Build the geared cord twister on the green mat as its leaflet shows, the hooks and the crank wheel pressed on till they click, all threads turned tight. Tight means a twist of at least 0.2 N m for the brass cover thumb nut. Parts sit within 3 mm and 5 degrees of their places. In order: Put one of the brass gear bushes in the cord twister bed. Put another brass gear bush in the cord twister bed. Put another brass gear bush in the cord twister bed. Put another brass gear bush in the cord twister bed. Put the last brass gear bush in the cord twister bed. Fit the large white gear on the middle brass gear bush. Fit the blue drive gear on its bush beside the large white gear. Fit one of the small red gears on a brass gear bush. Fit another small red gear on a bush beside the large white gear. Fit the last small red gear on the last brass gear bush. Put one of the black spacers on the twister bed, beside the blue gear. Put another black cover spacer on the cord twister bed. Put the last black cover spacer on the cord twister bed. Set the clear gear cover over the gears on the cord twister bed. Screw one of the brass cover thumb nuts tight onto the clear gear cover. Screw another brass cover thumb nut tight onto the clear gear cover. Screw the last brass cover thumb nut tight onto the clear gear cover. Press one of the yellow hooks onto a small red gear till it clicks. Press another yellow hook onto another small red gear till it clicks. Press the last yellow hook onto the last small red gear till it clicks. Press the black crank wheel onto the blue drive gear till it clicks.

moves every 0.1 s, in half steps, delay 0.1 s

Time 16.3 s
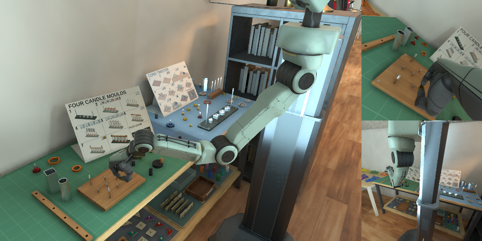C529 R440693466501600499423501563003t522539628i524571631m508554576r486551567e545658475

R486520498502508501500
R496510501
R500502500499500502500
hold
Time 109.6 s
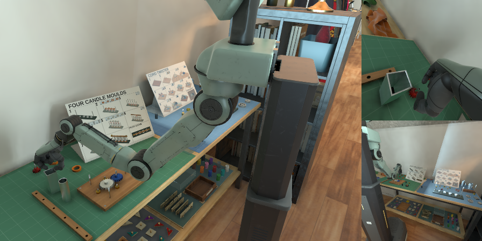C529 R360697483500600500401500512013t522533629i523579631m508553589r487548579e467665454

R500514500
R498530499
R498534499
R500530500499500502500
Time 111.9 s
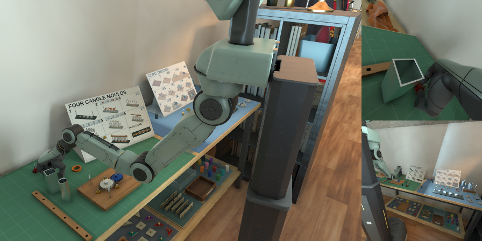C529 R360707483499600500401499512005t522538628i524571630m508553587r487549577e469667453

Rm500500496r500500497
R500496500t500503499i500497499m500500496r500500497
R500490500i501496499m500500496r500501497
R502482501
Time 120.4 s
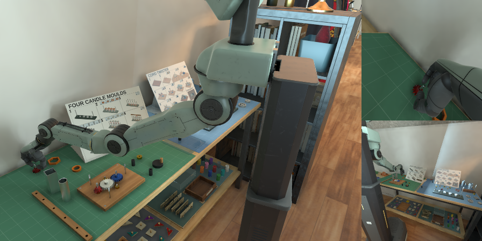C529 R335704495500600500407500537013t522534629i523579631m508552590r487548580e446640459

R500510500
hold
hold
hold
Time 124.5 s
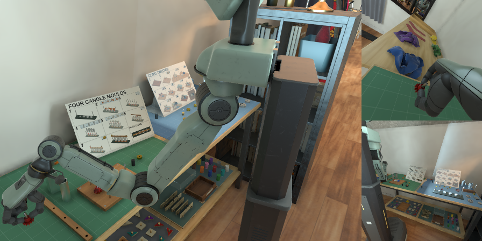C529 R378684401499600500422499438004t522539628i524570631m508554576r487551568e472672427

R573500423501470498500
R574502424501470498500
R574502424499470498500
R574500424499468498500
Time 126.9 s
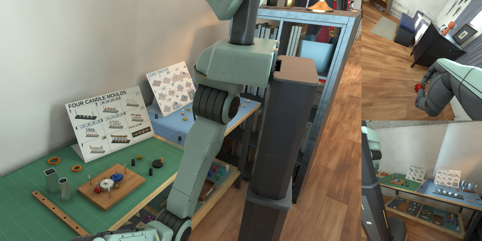C529 R470684306499600500539501408004t522539628i524570631m508554576r487551568e497674389

hold
hold
B497500496
B490500488
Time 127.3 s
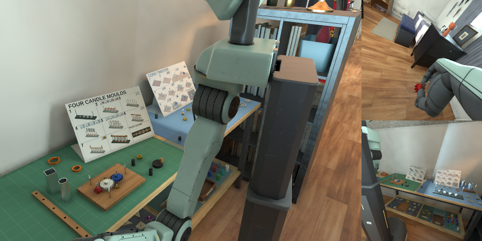C529 R471684305499600500539500408004t522539628i524570631m508554576r487551568e497674389

B482500479
B475501469
B468501460
R499500502 B461502454
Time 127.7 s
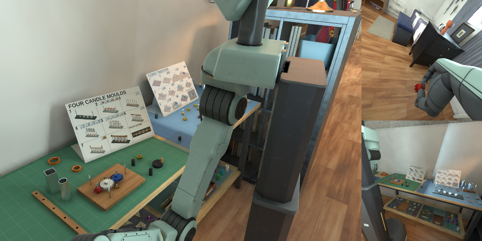C529 R470684308500600500534500406004t522539628i524570631m508554576r487551568e501674389

B456502448
B452502444
B449503440
B448503437
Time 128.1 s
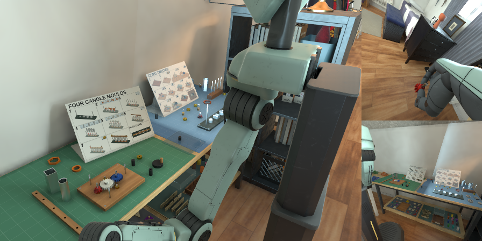C529 R470684313500600500518500402004t522539628i524570631m508554576r487551568e514674389

B448503438
B449503439
B451503442
B454503446
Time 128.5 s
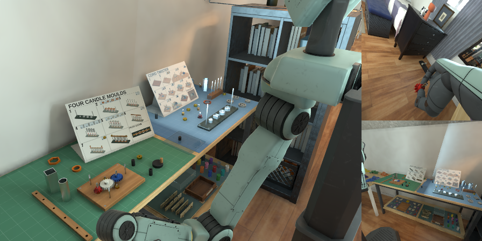C529 R471684319499600500499500400004t522539628i524570631m508554576r487551568e529674385

B459502452
B465502459
B471501466
B478501475
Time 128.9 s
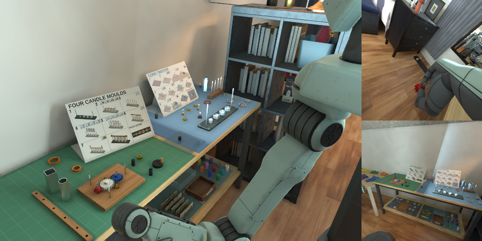C529 R473684324499600500483500401004t522539628i524570631m508554576r487551568e540674380

R500500500 B486501484
B495501493
R498500499 B504500495
R498500501 B513500487
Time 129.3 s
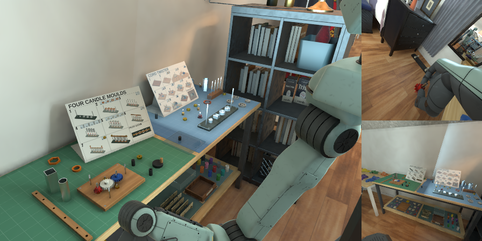C529 R474684325499600500478500402004t522539628i524570631m508554576r487551568e544674378

B522500476
B531500467
R498500506 B539499458
R498500506498500499500 B546498451
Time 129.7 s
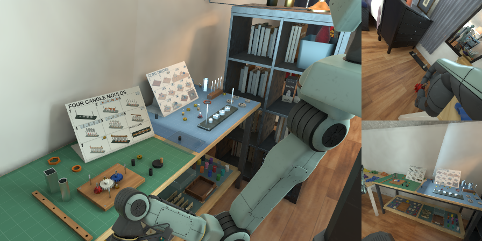C529 R466684340499600501473501404004t522539628i524570631m508554576r487551568e539674389

B552498447
B556497445
R501498502 B558497441
R501498502 B559497441
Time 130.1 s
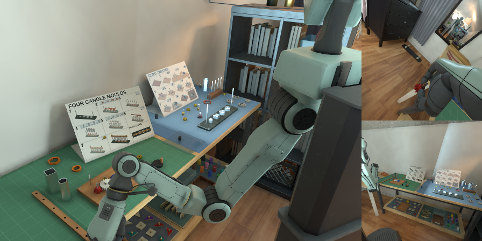C529 R451684382500600500458500409004t522539628i524570631m508554576r487551568e531674419

B559497442
B556497444
B552497448
B547497454
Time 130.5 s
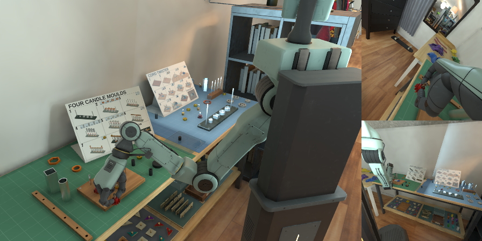C529 R442684432500600500443500418004t522539628i524570631m508554576r487551568e527674454

B540498461
B533498470
B524499478
R500500494 B514499487
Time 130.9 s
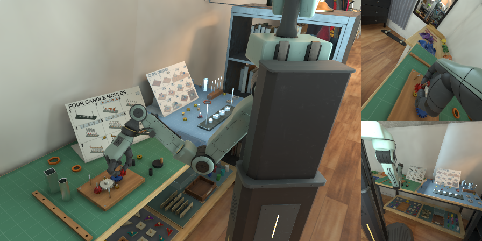C529 R441684468500600500433499426004t522539628i524570631m508554576r487551568e528674479

hold
hold
hold
hold
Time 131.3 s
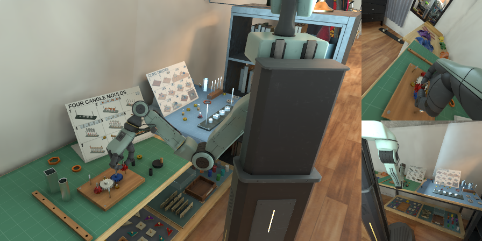C529 R441684474500600500431500428004t522539628i524570631m508554576r487551568e529674483

hold
R478500504
R453500505
R431502509
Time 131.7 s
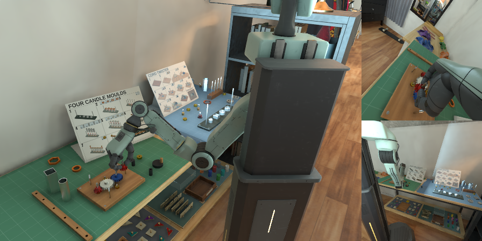C529 R439684474500600500431500428004t522539628i524570631m508554576r487551568e527673483

R417508513
R425524514
R445540509
R470544504t502506499i502493496
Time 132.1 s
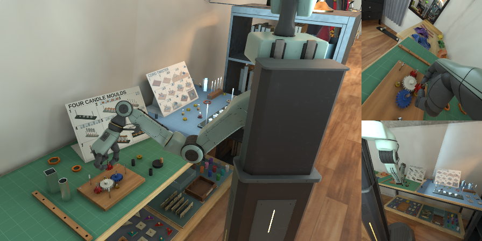C529 R423687477501600500431500427004t522539628i524570631m508554576r487551568e516665485

R489538501
R500524500
hold
hold
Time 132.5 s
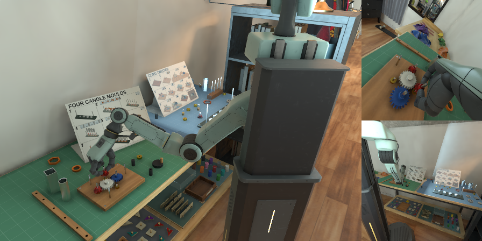C529 R419695477500600500431500428005t523538629i525570630m508554576r487551568e516665485

hold
hold
R498504499500508500500
R496508501500514500500
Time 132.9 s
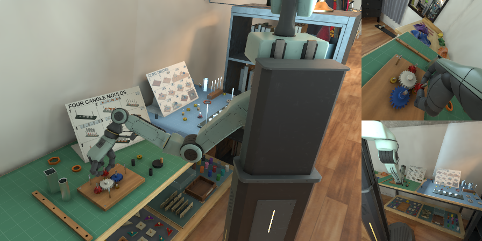C529 R419695477500600500430500428005t523538629i525570630m508554576r487551568e516665485

R498510499500510500500
R500508500
R502508501
R500508500
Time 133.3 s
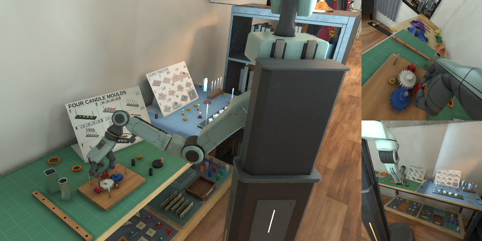C529 R418697477500600500426500433005t523538629i525570630m508554576r487551568e517666484

R500506500
R500506500
R500506500
R500506500
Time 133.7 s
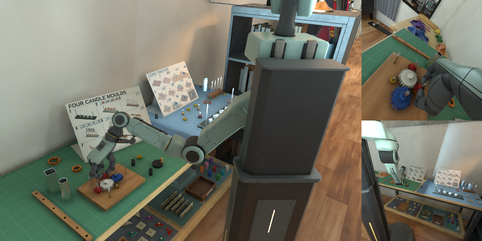C529 R418699477500600500426500433005t523538629i525570630m508554576r487551568e518667484

R500508500
R502508501
hold
R500500500
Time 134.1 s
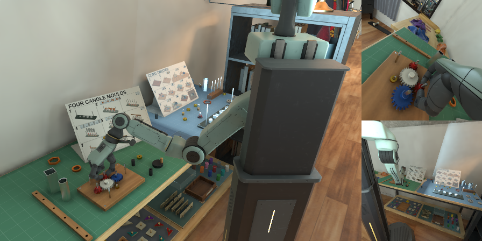C529 R419700477500600500426500433005t523538629i525570630m508554576r487551568e518667484

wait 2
Rt500504498i500497498
Rt500501500i500499500
Rt500499500i500501500
Rt500499500
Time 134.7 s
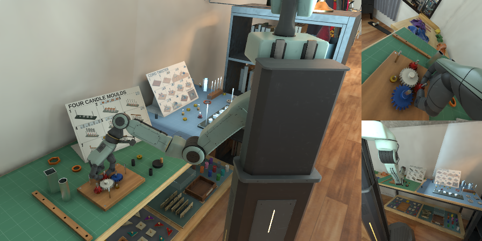C529 R419701477500600500426500433005t523538629i525571630m508554576r487551568e518667484

Rt500499500i500501500
Rt500499500i500501500
Rt500495500i499505499m500500501r500500501
Rt500493501i499509499m500499506r500498506
Ri498509500m500499507r500499506
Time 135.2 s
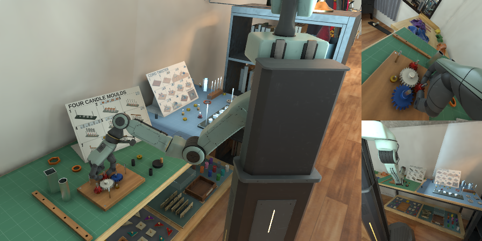C529 R419701477500600500426500433011t523534629i525574630m508554576r487551568e518667484

Rt500499500i498507501m500500507r500499507
R498488501t499502499i498504501m500500507r500499506
R499466502t499503499m500499506r500499505
R508450521500508500500m500499504r500499503
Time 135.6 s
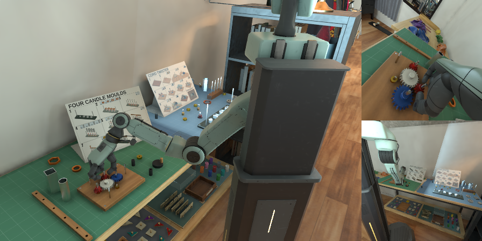C529 R419699477499600500426500432017t522531629i523582630m508553586r487549578e518667484

R527448552498518499500i500499500
R543460575499526498500t500501500i500497500m500500501
R549478587501530498500i500497500
R552492592501532498500
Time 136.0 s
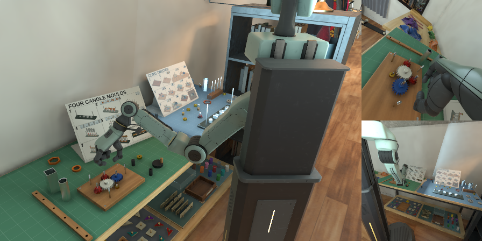C529 R425689490499600500417499444014t522533629i523581631m508552589r487548580e521668488

R552498594501532498500i500499500
R551502596501530498500i500499500
R553502597501530498500
R553500595500530500500
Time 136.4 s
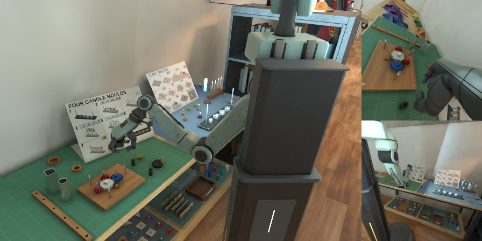C529 R437688511500600500406500466013t522534629i523580631m508552589r487548580e530673493

R553502595500530500500
R552500594501532498500
R554502593501532498500
R555502591502530499500
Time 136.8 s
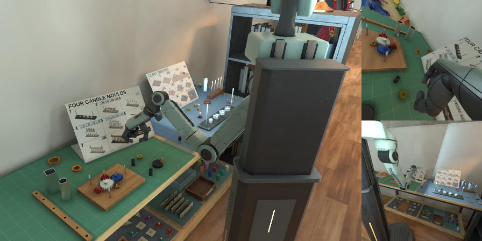C529 R449688532499600499401499489013t522534629i523579631m508552589r487548580e538675498

R557500592502530499500
R559500590502530499500
R559502590501532498500
R560502588501532498500
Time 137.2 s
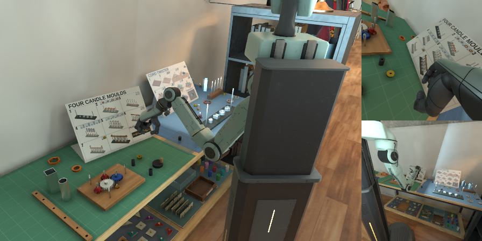C529 R462688553499600500401500513013t522534629i523579631m508552589r487548580e545677503

R561502589501530498500
R562502587502530499500
R565500586502530499500
R567502584502530499500
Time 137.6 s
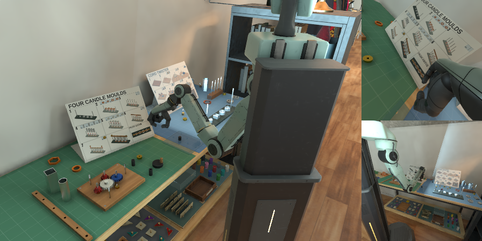C529 R476689572500600499407500536013t522534629i523579631m508552589r487548580e550677507

R567502584500532500500
R568502582500532500500
R568502582502530499500
R568502580502530499500
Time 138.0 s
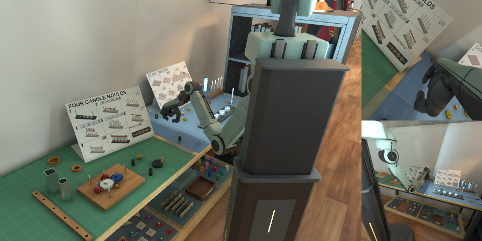C529 R491689591499600499418500558013t522534629i523579631m508552589r487548580e554676513

R571502579502532499500
R571502579502532499500
R573502580501530498500
R573500580500530500500
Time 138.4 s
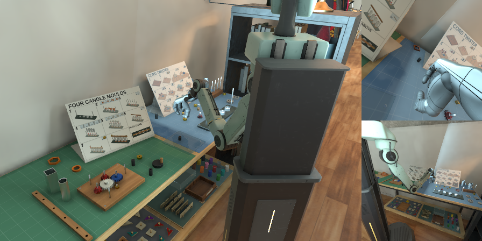C529 R507690609500600499435500576013t522534629i523579631m508552589r487548580e558674519

R573502578502530501500
R571502577502530499500
R571502577502532499500
R569504577502532499500
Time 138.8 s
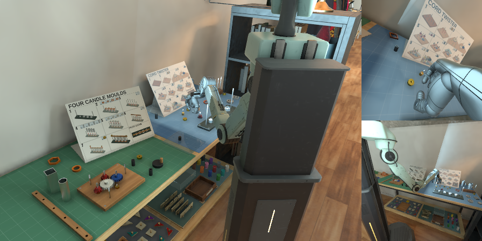C529 R524690627499600499454501589013t522534629i523579631m508552589r487548580e562670526

R564512573502528499500
R550520556502522499500
R528528531502512499500
R511526512502504499500
